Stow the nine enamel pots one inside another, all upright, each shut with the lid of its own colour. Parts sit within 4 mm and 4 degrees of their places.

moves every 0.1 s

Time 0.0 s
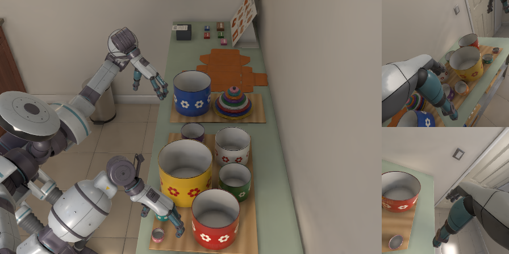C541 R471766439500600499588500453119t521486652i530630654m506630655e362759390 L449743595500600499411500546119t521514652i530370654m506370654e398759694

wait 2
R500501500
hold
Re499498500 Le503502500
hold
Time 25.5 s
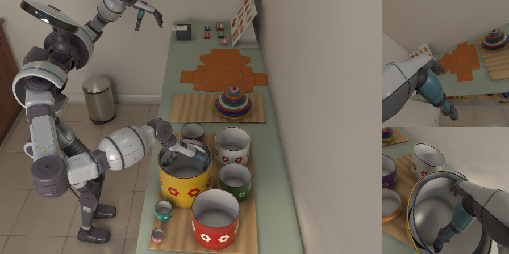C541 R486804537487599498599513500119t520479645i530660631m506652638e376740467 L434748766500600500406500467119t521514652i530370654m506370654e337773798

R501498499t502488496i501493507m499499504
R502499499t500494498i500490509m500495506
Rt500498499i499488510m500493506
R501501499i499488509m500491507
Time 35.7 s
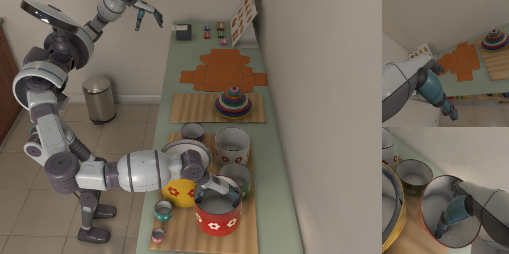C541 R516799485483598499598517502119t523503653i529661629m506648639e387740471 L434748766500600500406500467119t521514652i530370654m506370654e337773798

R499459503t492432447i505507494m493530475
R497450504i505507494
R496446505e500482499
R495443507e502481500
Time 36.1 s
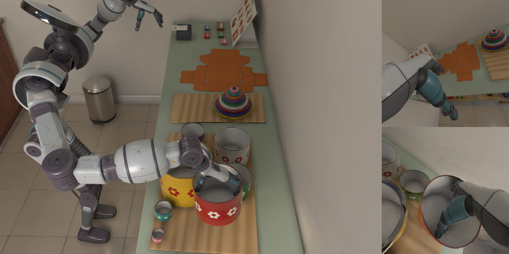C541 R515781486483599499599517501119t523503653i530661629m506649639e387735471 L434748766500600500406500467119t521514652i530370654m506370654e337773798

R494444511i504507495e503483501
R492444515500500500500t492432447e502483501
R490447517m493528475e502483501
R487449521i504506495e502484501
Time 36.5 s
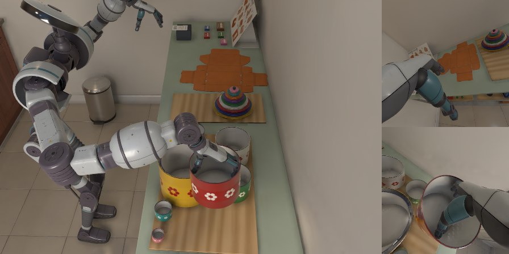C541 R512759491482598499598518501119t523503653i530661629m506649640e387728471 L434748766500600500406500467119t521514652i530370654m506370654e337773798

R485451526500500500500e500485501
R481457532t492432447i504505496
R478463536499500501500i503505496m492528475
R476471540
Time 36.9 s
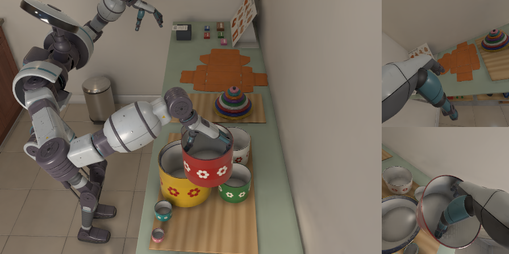C541 R505742503482598498598518501119t523503653i531661630m506649639e387723471 L434748766500600500406500467119t521514652i530370654m506370654e337773798

R475476543500501501500
R474483544e496491499
R474490543500500501500t492432447i502505497m493530473e496492499
R476498538i502504497m493528475e497497499
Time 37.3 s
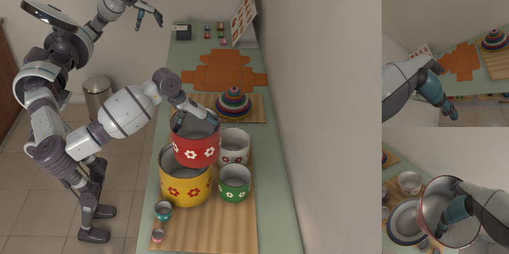C541 R494735520481598497598519499119t523503653i531661630m506648639e385719471 L434748766500600500406500467119t521514652i530370654m506370654e337773798

R479506534500500501500
R483516529
R486524525
R489534519i502503497
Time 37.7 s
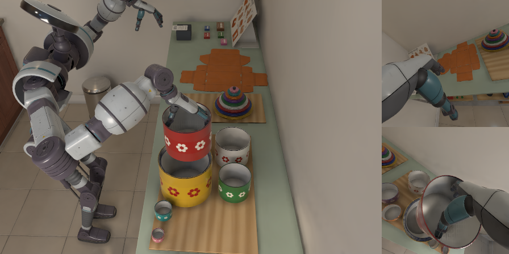C541 R486742533480598497598520499119t523503653i530661630m506648639e384721470 L434748766500600500406500467119t521514652i530370654m506370654e337773798

R491540514
R494542509500501500500i502503498
R496538505t492432447e492509496
R498528502m494529475
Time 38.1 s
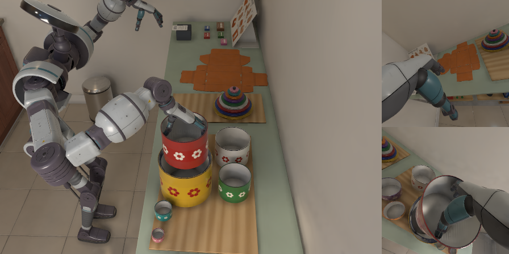C541 R484759537480598497598520498119t523503653i530661630m506648639e382727469 L434748766500600500406500467119t521514652i530370654m506370654e337773798

R499518501i501503498m494530475
R500507501
hold
hold
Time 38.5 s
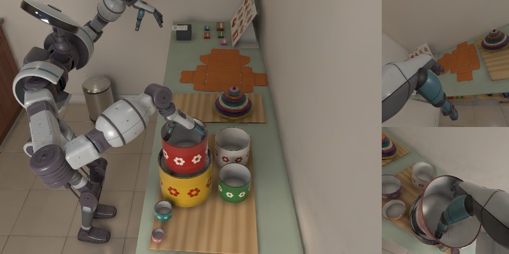C541 R484764537480598497598520498119t522503653i530661630m505649640e381728468 L434748766500600500406500467119t521514652i530370654m506370654e337773798

Ri501502499
hold
Rt493432447m494528475
Ri501501499
hold
Rm495528475
Rt493432447i501501499
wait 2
Ri500501499
R499500500500500500500t493432447
R499505500m495530475
R499510500500500501500i500501499
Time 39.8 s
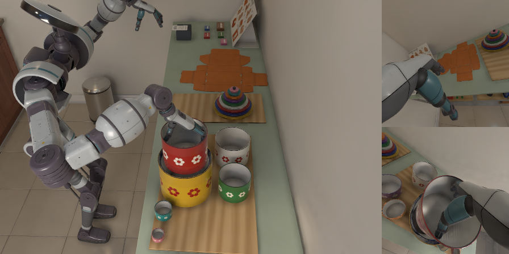C541 R483765537479598497598521498119t522503653i530660630m505648639e380728468 L434748766500600500406500467119t521514652i530370654m506370654e337773798

R499512500m496530475
R500515500t493432447i500500499
R499520500
R499527500m496528475
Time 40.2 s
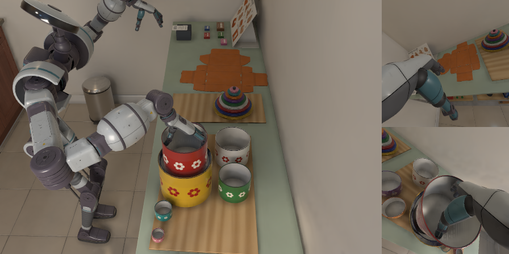C541 R483773537478598497598522498119t522503653i530659630m505649640e380731468 L434748766500600500406500467119t521514652i530370654m506370654e337773798

R499531500
R500533500e495506498
R500533500t493432447i500502500
R500533500
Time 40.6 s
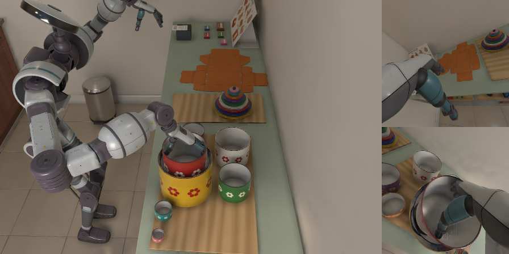C541 R483785537478597497598522499119t522503653i530659630m506648640e379734468 L434748766500600500406500467119t521514652i530370654m506370654e337773798

R499535500
R500534500
R500532500
R500527500t493432447m497529475
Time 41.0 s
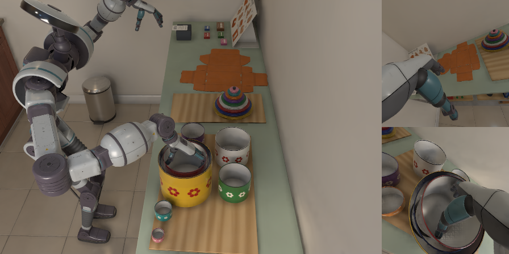C541 R483800537478597497597522498119t522503653i530661630m506648640e378739468 L434748766500600500406500467119t521514652i530370654m506370654e337773798

R499521500
R499514500i499500500e499501500
R499509501
R500504501
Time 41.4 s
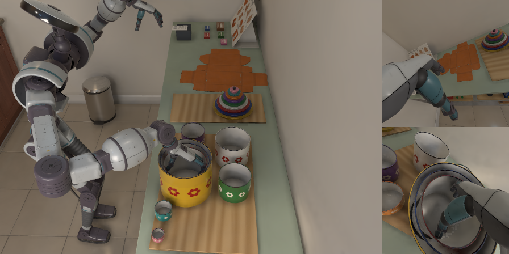C541 R483809536478597497598522498119t522503653i530660630m506648640e378740468 L434748766500600500406500467119t521514652i530370654m506370654e336773798

Rt493433447
Ri500499500m496529475
Rm495529475
hold
Rt493433447
hold
hold
Rt492433447
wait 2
Rt493435453m495527478
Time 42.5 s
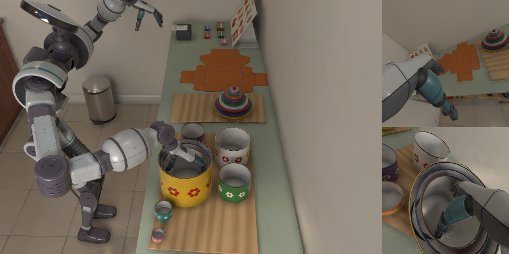C541 R483810537478598497598522499119t523503653i529659631m506648640e378740468 L434748766500600500406500467119t521514652i530370654m506370654e336773798

R502498500t497474495i501497504m498507499
R504498501t499489500i501493507m499499504
R505498501t507492500i500490509m500493507
R504500501t507495499i500489510m501490508
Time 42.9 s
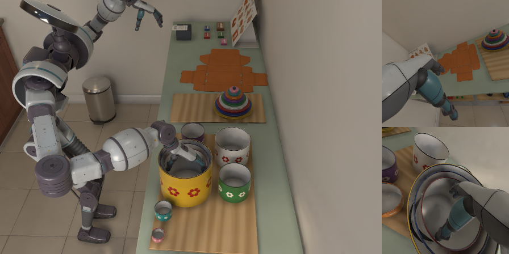C541 R485810537479598497598521499119t520497654i530651639m505645645e379741468 L434748766500600500406500467119t521514652i530370654m506370654e336773798

R504501500t502495499i500489509m501489508
R505500501t501495499i500489508m500488507
R505499501i500488507m500488505
R505500501t500499500i500489507m500488503
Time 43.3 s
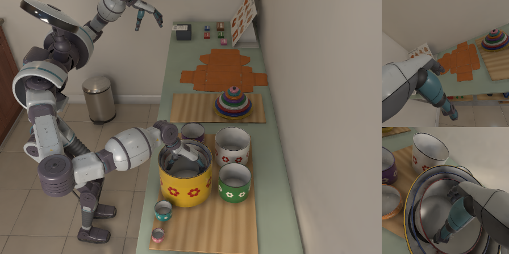C541 R487810537479598497598521499119t522492653i530639648m506632653e381741469 L434748766500600500406500467119t521514652i530370654m506370654e336773798

R505500500i500489506m500489501
R504500501i500489504m500494500
Rt500502500i500489503m500495500
R501500500t500503500i500492501m500496500
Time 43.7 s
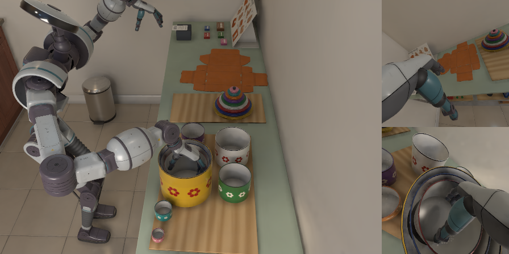C541 R488810538479598497598521499108t521494653i530624654m506621654e382741470 L434748766500600500406500467119t521514652i530370654m506370654e336773798

Rt500504500i500494501
Rt500512502i500492502m500495501
Rt500500499i500499500m500499500
Rt500503500i500499500m500499500
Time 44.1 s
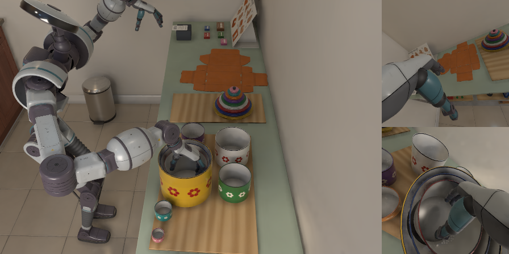C541 R488810537479598497598521499095t521502654i530617656m506617655e382741470 L434748766500600500406500467119t521514652i530370654m506370654e336773798

R500498500t500495499i500504499m500499500
R500487500t500501500i500500499m500495500
R500474500t500504499i500496499m500492500
R500458500t500509500i500491500m500490500
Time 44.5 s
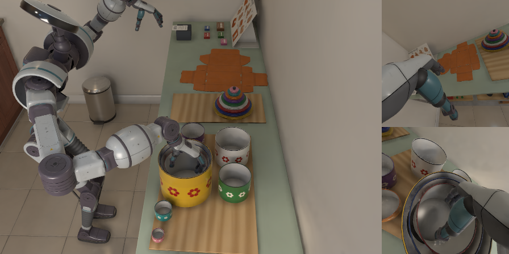C541 R488803537479598497598521498091t522502653i530616654m506611654e382740469 L434748766500600500406500467119t521514652i530370654m506370654e336773798

R500450501t500510500i500490500m500489500e501483499
R501448501t500511500i500489500m500489500
R503455503t500511500i500489500m500495500
R509466508t500509500i500489500m500495500
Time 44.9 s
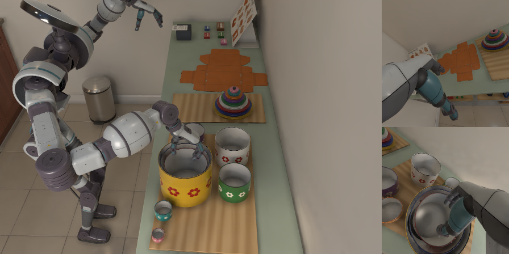C541 R489783538479598497598521498066t522515653i530602655m506600655e383734469 L434748766500600500406500467119t521514652i530370654m506370654e337773798

R517476513t500503500i500495500m500496500
R526486521500499501500t500502500i500496500
R534491528t500502500i500497500m500499500e539495520
R540496534t500513499i500491499m500496499e545496526
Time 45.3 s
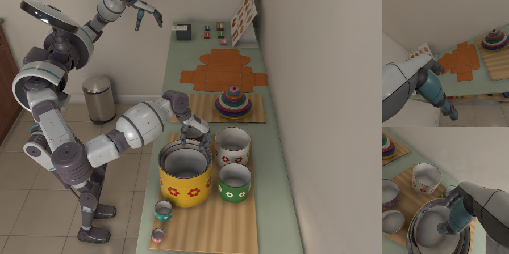C541 R500777547478598497598522499058t522518653i530596655m506597655e395732475 L434748766500600500406500467119t521514652i530370654m506370654e337773798

R543500536501500500500t500501500i500499500m499500500e547498530
R543505538i500502500m500501500e545501532
R543508537501500500500e544503534
R543508536t500498500m500501500e542503536
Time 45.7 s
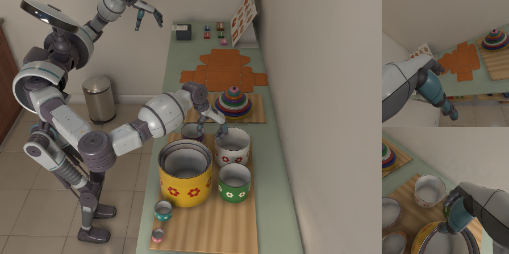C541 R518779563477597499597523500057t521519653i530596654m506597654e414732489 L434748766500600500406500467119t521514652i530370654m506370654e337773798

R542511535500499500500e539504537
R538511533e534504535
R534512529e528505532
R529514524501500499500e523506528
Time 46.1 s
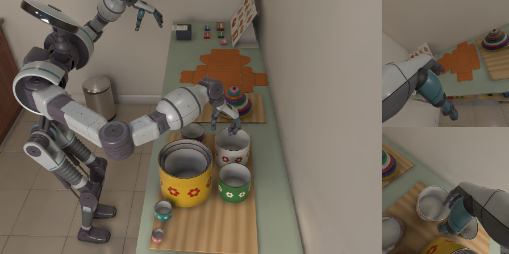C541 R531783575476597498597524501057t521520653i530596654m506597654e429733504 L434748766500600500406500467119t521514652i530370654m506370654e337773798

R525513520
R520516516
R516516513500500499500
R511517509
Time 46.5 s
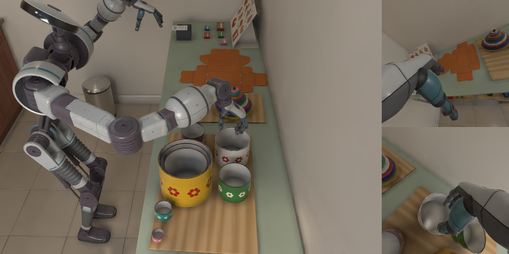C541 R540788582476597499597524501057t521520653i530596654m506597654e435736513 L434748766500600500406500467119t521514652i530370654m506370654e337773798

R507517505
R503511503
hold
hold
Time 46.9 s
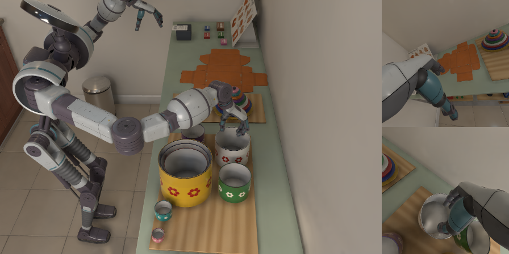C541 R542793584476597499597524501057t521520653i530596654m506597654e437738515 L434748766500600500406500467119t521514652i530370654m506370654e337773798

R499500499500500500500
hold
hold
hold
R500509500t500496500i500503500m500503500
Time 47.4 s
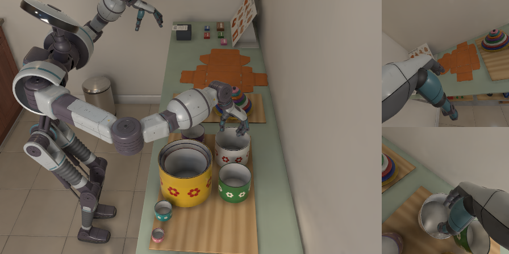C541 R542793584476597499597524501057t521519653i530597654m506597654e437738515 L434748766500600500406500467119t521514652i530370654m506370654e337773798

R500519499t500493500i500507500m500507500
R499531499t500490500i500510500m500509500e499512500
R500536499t500492500i500508500m500508500e499513500
R500537500
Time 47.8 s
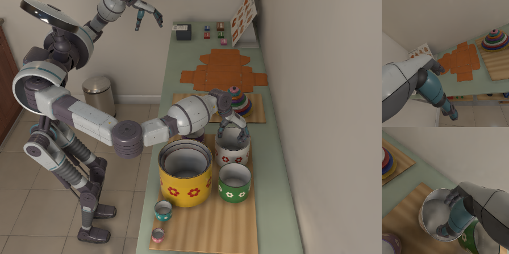C541 R542806583476597499597524501076t521510653i530606655m505607654e436742515 L434748766500600500406500467119t521514652i530370654m506370654e336773798

R500536500
R500529500
R500522500
R499513500
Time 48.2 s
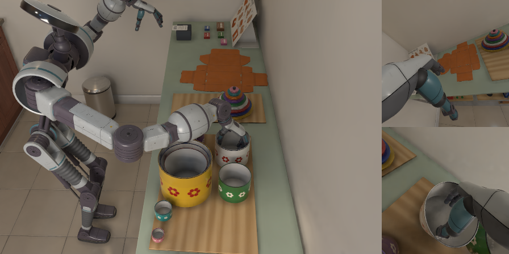C541 R542816584476597499597524501078t521509653i530607655m506608654e436749516 L434748766500600500406500467119t521514652i530370654m506370654e337773798

hold
R500500500
hold
Rt500499500i500501500
Rt500495500i500505500m500504500
R499501500t500492500i500508500m500508500
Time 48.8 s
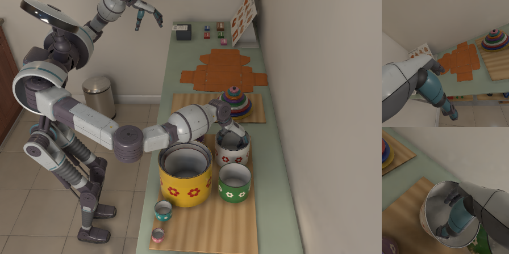C541 R542817584476597499597524501079t521508653i530608655m506608654e436750516 L434748766500600500406500467119t521514652i530370654m506370654e337773798

Rt500490500i500510500m500510500
R498501500t500489500i500510500m500514500
Rt501486500i500511500m500518499
R498501500t501478497i500510500m500522498
